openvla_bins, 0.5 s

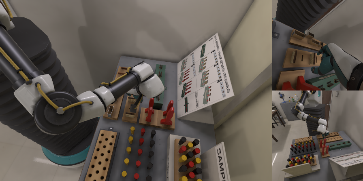R -7 36 751, 14 45 88, -81 -47 36, 34, tips 15 13 124, 15 80 126, 6 43 75, -10 40 66, -21 39 59. Base. Camera 704, 3 -58 -81

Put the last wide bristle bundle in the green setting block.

113 165 104 123 78 77 89 128 128 128 128 128 128 128 128 128 128 128 128 128 128 128 128 128 128
